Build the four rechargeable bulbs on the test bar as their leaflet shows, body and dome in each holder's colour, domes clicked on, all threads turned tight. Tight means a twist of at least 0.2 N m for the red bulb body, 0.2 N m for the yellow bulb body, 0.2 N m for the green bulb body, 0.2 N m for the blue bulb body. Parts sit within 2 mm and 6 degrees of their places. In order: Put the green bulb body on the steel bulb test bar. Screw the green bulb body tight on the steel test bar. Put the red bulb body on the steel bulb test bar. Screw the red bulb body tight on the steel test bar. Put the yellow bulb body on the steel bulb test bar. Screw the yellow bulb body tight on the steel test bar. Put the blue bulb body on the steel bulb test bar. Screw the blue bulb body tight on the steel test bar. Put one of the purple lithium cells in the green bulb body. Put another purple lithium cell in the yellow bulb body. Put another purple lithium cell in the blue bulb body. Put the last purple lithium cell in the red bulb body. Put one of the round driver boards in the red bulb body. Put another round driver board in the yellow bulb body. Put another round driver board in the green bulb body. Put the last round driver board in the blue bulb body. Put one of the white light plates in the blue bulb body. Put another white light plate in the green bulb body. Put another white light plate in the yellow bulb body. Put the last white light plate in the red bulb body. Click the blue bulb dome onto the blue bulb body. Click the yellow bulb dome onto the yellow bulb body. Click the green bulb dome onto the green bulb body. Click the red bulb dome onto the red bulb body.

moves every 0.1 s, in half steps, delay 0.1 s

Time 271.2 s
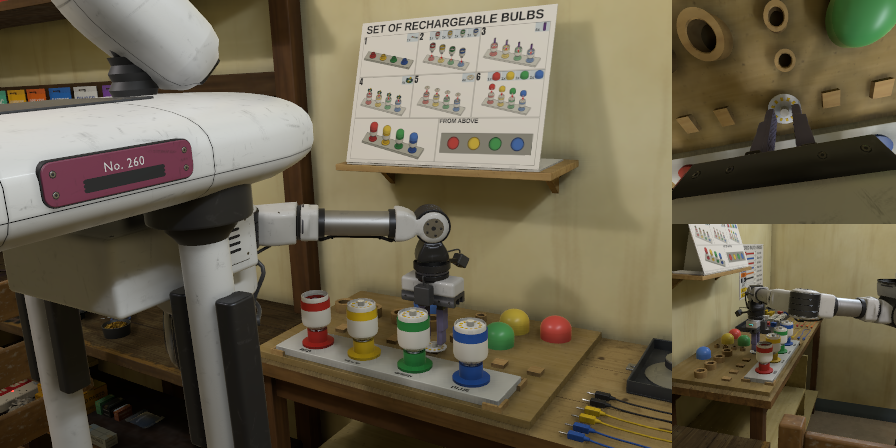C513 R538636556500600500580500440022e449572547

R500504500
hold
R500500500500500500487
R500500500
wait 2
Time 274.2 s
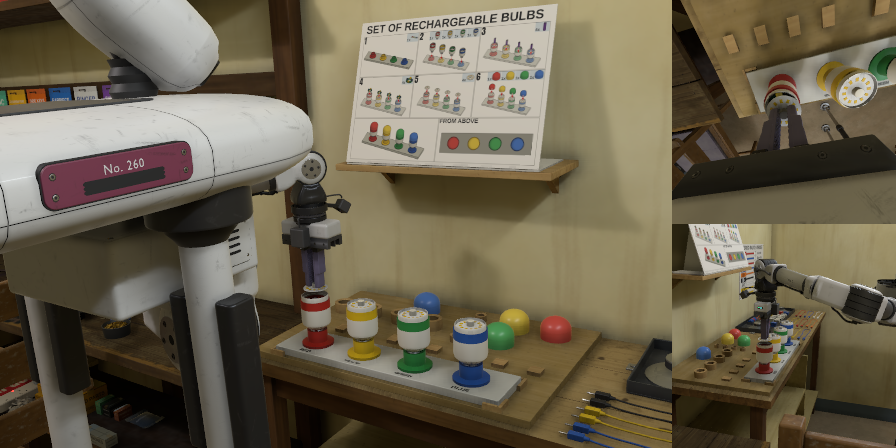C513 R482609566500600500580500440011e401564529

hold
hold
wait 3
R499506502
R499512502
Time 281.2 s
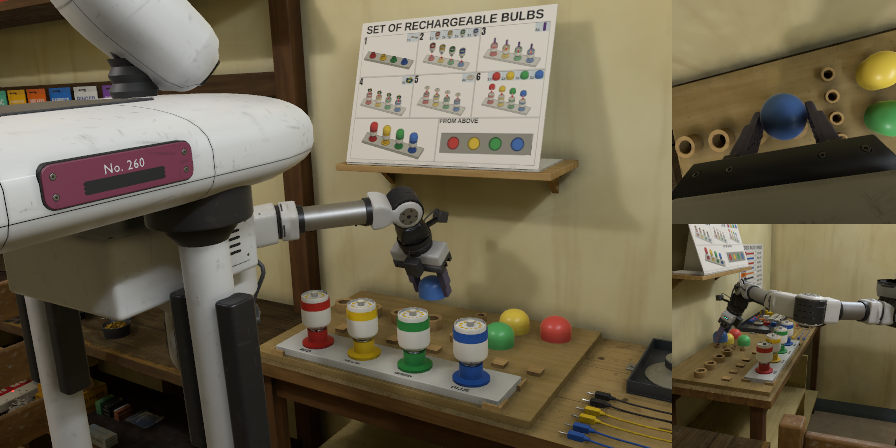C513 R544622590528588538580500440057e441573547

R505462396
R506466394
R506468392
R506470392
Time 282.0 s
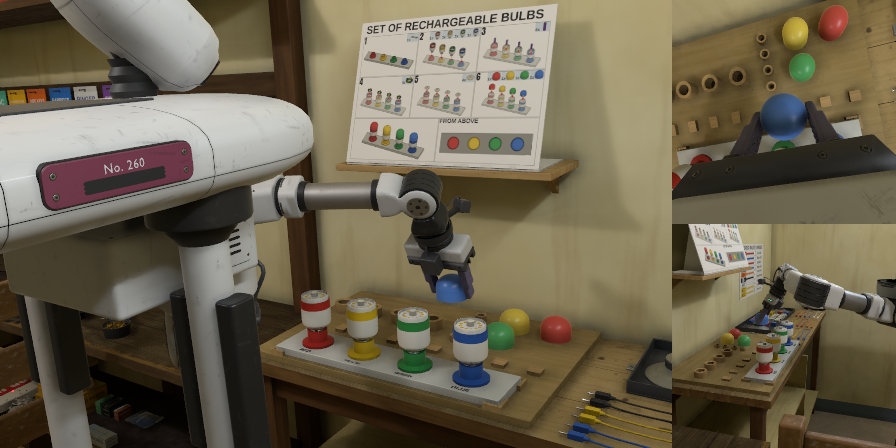C513 R547608545528588538580500440057e444560545

R507488396
R505496406
R503508432
R503514458
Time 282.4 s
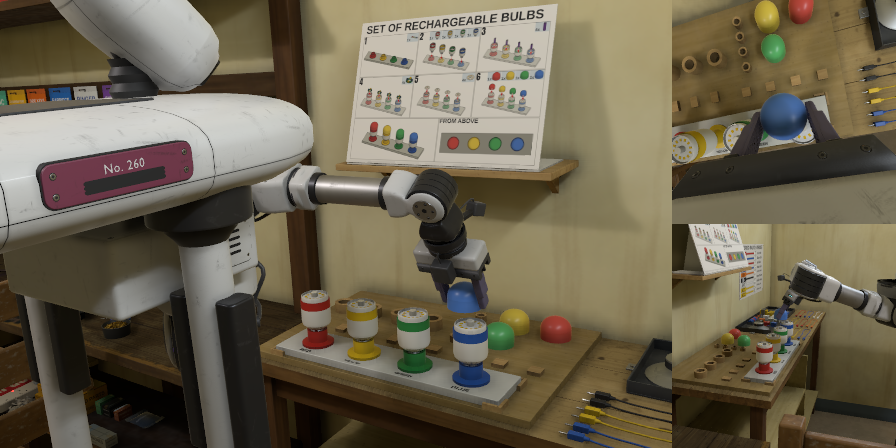C513 R548605523528588538580500440057e453555543

R501512481
hold
hold
hold
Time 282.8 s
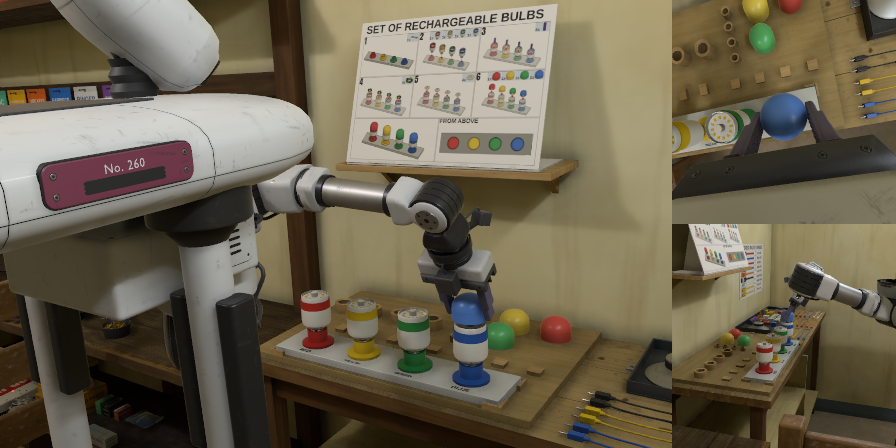C513 R548607518528588538580500440057e456554543

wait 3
R500502500
R502506501
R502510501
R500514500
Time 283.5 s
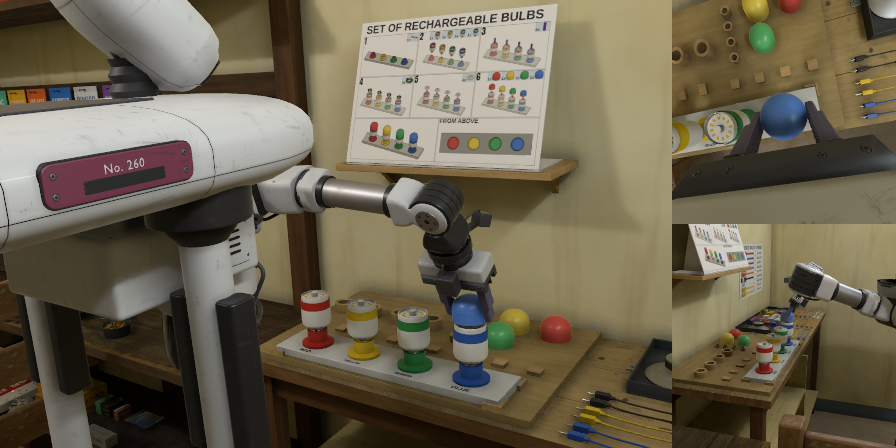C513 R548608518528588538580500440057e456555543

R500516500
R500514500
R502514501
R501516503
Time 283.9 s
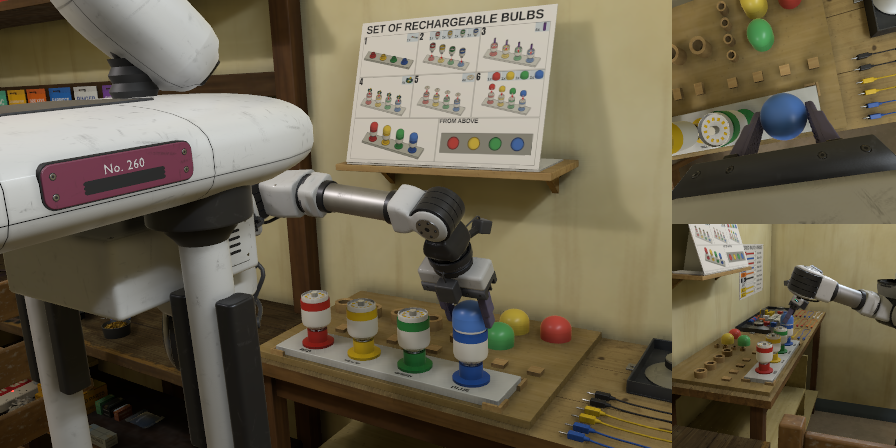C513 R548611518528588538580500440057e457556544

R503516503
R502522505
R502528505
R504532506
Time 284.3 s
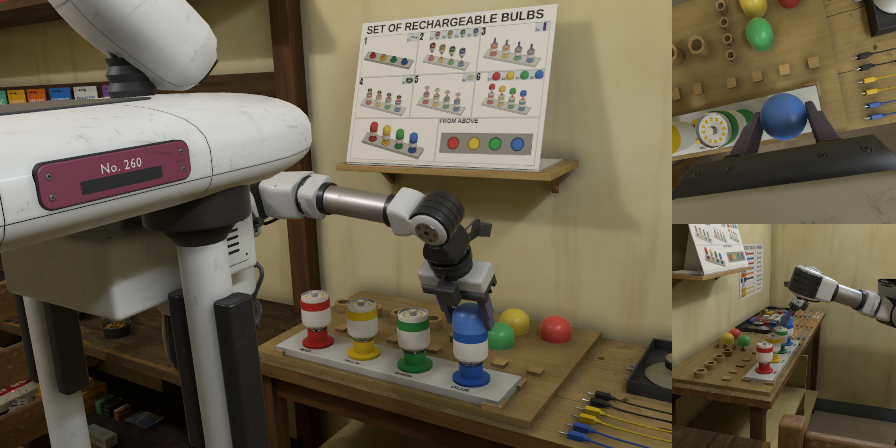C513 R548612518528588538580500440057e457556544

R504534506
hold
hold
R502524505
R503514503
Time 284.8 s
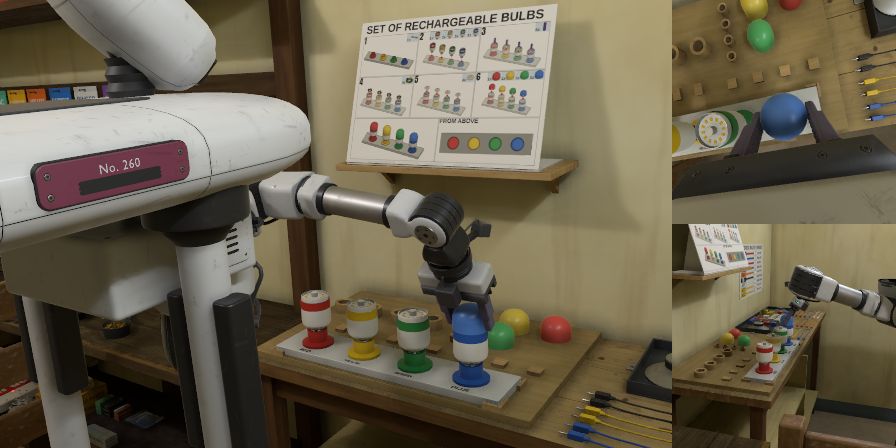C513 R548612518529587540580500441057e457556544

R501506503
R500498500
R500496500
hold
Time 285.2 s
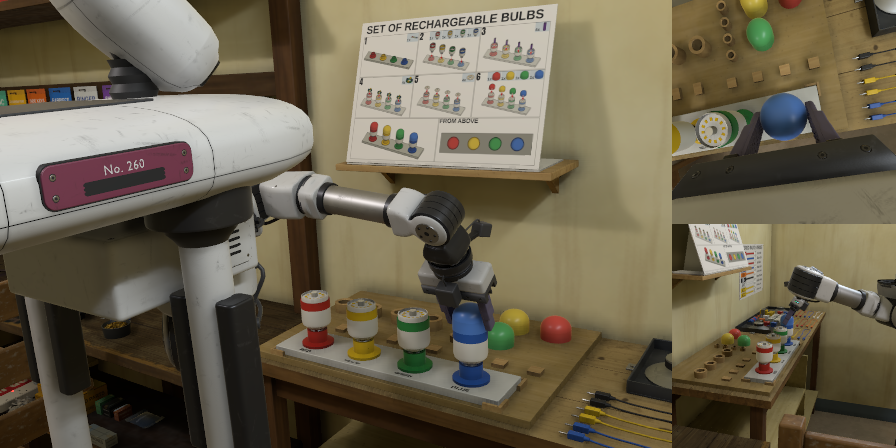C513 R548612518528588539580500441057e457556544

hold
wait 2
R500496500498502499510
hold
R500496500500500500500
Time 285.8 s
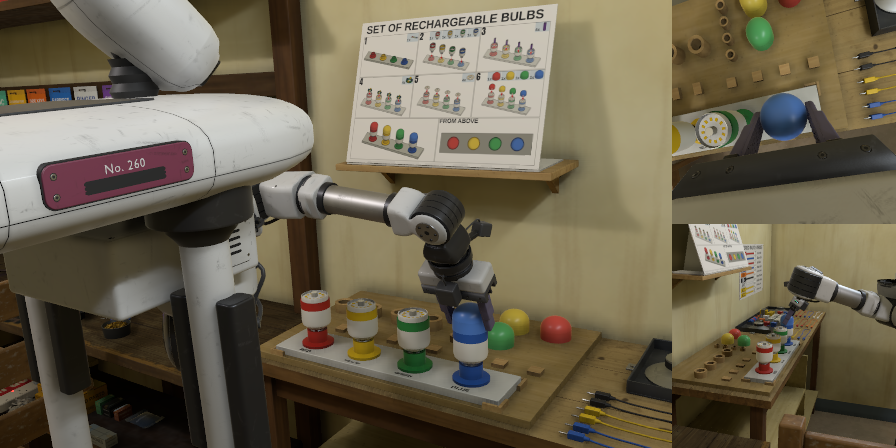C513 R548612518528588538580500440057e457556544

hold
hold
hold
hold
hold
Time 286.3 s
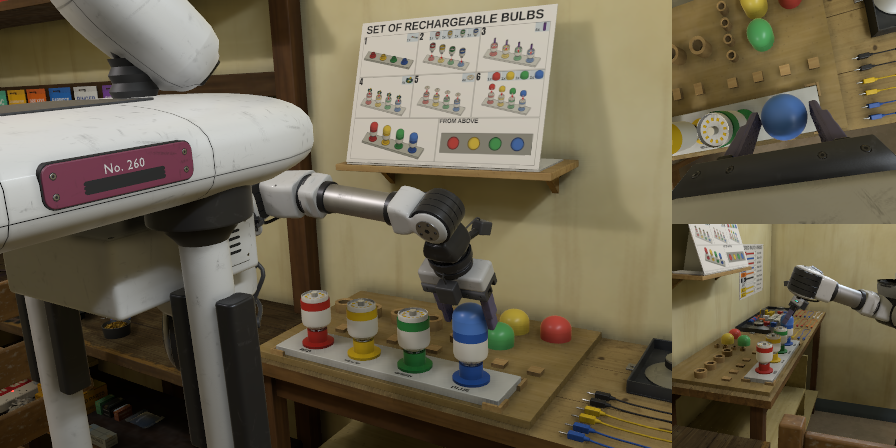C513 R548611518528588538580500440067e457556544

R500482500
R500460500500500500503
R501446503
R503444508
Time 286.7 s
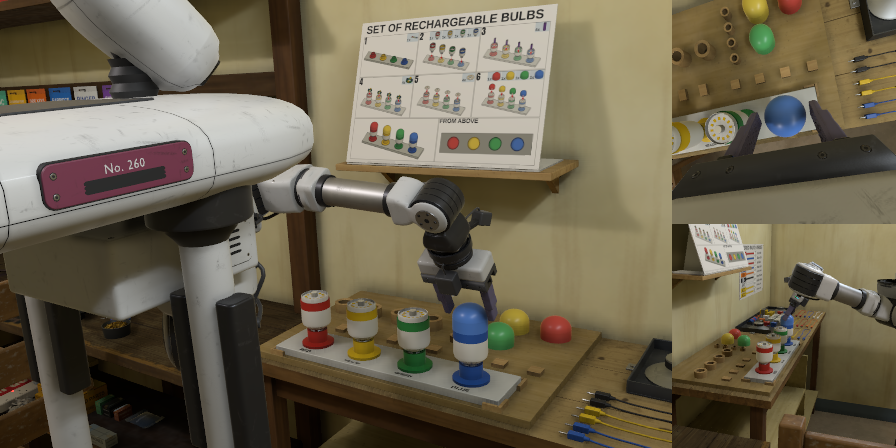C513 R548606518528588538580500440067e456554543

R512452523
R523466542
R535494562
R543520579e511532511
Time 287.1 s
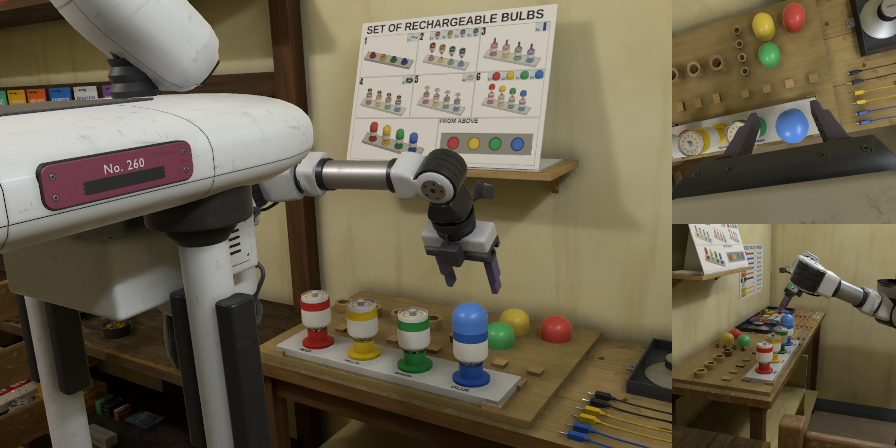C513 R552597524528588538580500440070e455551542

R547540585e514540513
R545550584
R546552582
R546554580
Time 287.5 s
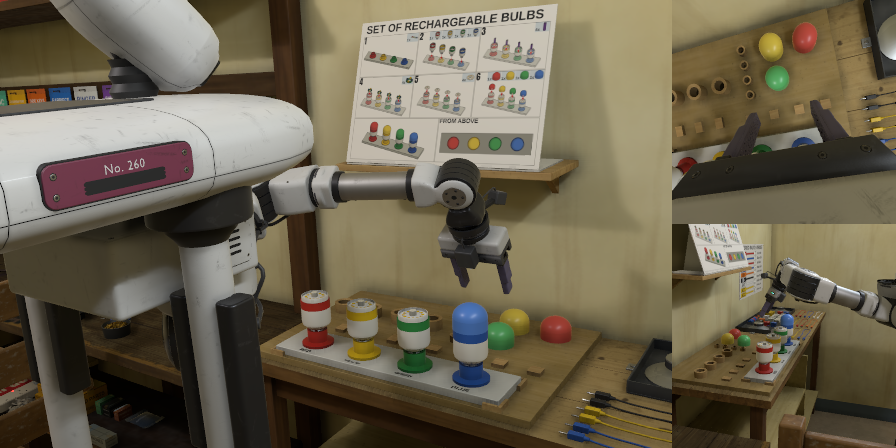C513 R562607544528588538580500440070e460560544

R546556580
R547554578
R549552579
R552548578
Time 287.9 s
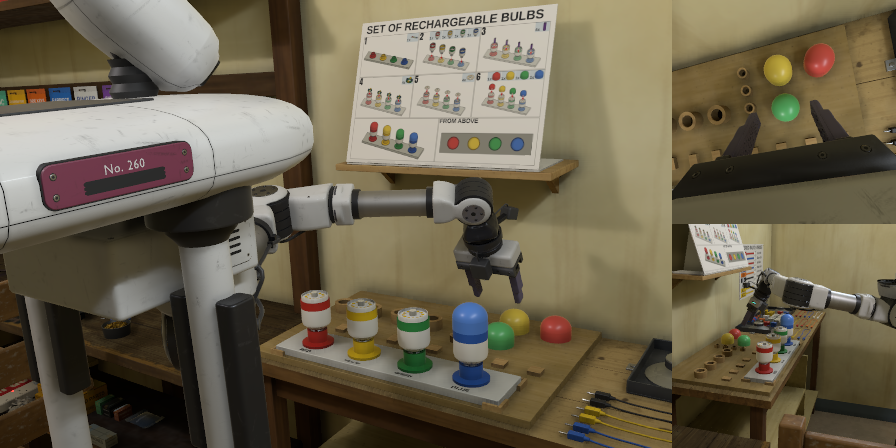C513 R571617559527589537580500440070e465565545

R550540573
R543532564
R533524546
R522518529
